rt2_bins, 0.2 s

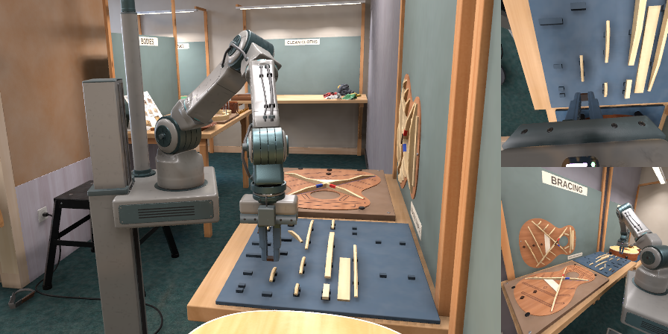R 259 -541 85, 1 0 -100, 96 -28 1, 13. Base. Camera 134 -1399 482, 10 97 -24, 99 -11 -3

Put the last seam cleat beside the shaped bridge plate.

0 143 160 135 128 129 136 234 128 128 128
